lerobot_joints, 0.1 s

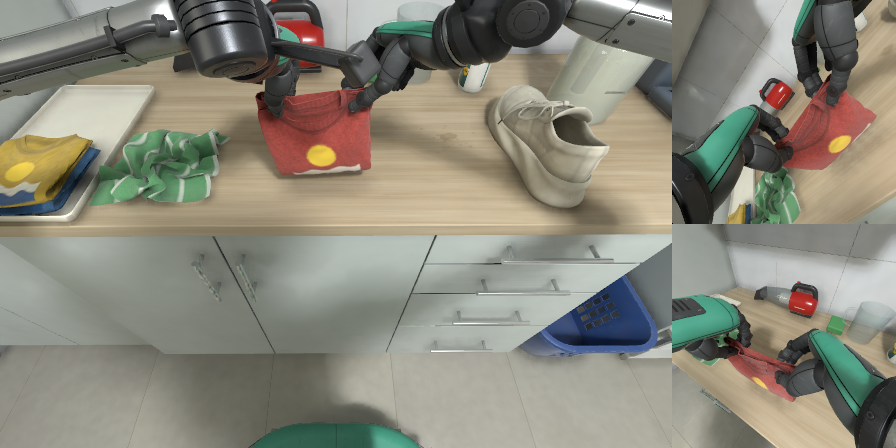R joints 97 52 -85 111 79 -44 62, 524 -24 1050, -8 56 -82, 97 22 5, 4, tips 16 40 123, 24 59 125, 5 59 124, -10 43 56, -22 42 51. L joints 92 41 -78 121 40 -89 63, 521 78 1045, 27 16 -95, -96 17 -24, 2, tips 16 -40 123, 23 -57 125, 6 -56 124, -10 -43 56, -22 -42 51. Torso joints 249. Base. Head 0 46. Camera 131 0 1294, 61 0 -80, 0 -100 0
{"right_j1.pos": 96.7, "right_j2.pos": 52.1, "right_j3.pos": -85.1, "right_j4.pos": 111.0, "right_j5.pos": 79.4, "right_j6.pos": -44.4, "right_j7.pos": 62.1, "right_grip.pos": 5, "right_thumb_x.pos": 15.9, "right_thumb_y.pos": 39.6, "right_thumb_z.pos": 122.8, "right_index_x.pos": 23.7, "right_index_y.pos": 58.8, "right_index_z.pos": 124.8, "right_middle_x.pos": 5.3, "right_middle_y.pos": 59.1, "right_middle_z.pos": 124.3, "right_ring_x.pos": -10.4, "right_ring_y.pos": 42.6, "right_ring_z.pos": 55.7, "right_little_x.pos": -22.0, "right_little_y.pos": 42.0, "right_little_z.pos": 50.8, "left_j1.pos": 92.1, "left_j2.pos": 41.1, "left_j3.pos": -78.0, "left_j4.pos": 120.9, "left_j5.pos": 40.2, "left_j6.pos": -89.3, "left_j7.pos": 62.7, "left_grip.pos": 2, "left_thumb_x.pos": 15.8, "left_thumb_y.pos": -39.7, "left_thumb_z.pos": 122.6, "left_index_x.pos": 23.3, "left_index_y.pos": -56.5, "left_index_z.pos": 125.1, "left_middle_x.pos": 5.8, "left_middle_y.pos": -56.2, "left_middle_z.pos": 124.4, "left_ring_x.pos": -10.1, "left_ring_y.pos": -42.7, "left_ring_z.pos": 55.8, "left_little_x.pos": -21.9, "left_little_y.pos": -42.0, "left_little_z.pos": 50.8, "t1.pos": 249.2, "forward.pos": 0.0, "left.pos": 0.0, "turn_left.pos": 0.0, "pan.pos": 0.1, "tilt.pos": 45.9}

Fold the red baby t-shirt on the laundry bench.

{"right_j1.pos": 96.6, "right_j2.pos": 52.3, "right_j3.pos": -85.1, "right_j4.pos": 111.3, "right_j5.pos": 79.6, "right_j6.pos": -44.6, "right_j7.pos": 62.2, "right_grip.pos": 0, "right_thumb_x.pos": 17.6, "right_thumb_y.pos": 57.1, "right_thumb_z.pos": 115.5, "right_index_x.pos": 22.0, "right_index_y.pos": 48.7, "right_index_z.pos": 121.0, "right_middle_x.pos": 5.5, "right_middle_y.pos": 51.5, "right_middle_z.pos": 120.8, "right_ring_x.pos": -10.6, "right_ring_y.pos": 42.8, "right_ring_z.pos": 55.4, "right_little_x.pos": -21.3, "right_little_y.pos": 41.1, "right_little_z.pos": 51.4, "left_j1.pos": 92.1, "left_j2.pos": 41.1, "left_j3.pos": -77.9, "left_j4.pos": 121.2, "left_j5.pos": 40.5, "left_j6.pos": -89.5, "left_j7.pos": 62.8, "left_grip.pos": 0, "left_thumb_x.pos": 17.8, "left_thumb_y.pos": -57.1, "left_thumb_z.pos": 115.4, "left_index_x.pos": 21.4, "left_index_y.pos": -46.3, "left_index_z.pos": 120.7, "left_middle_x.pos": 5.5, "left_middle_y.pos": -47.8, "left_middle_z.pos": 120.2, "left_ring_x.pos": -10.6, "left_ring_y.pos": -42.3, "left_ring_z.pos": 56.3, "left_little_x.pos": -21.4, "left_little_y.pos": -41.6, "left_little_z.pos": 51.1, "t1.pos": 249.2, "forward.pos": 0.0, "left.pos": 0.0, "turn_left.pos": 0.0, "pan.pos": 0.1, "tilt.pos": 45.9}
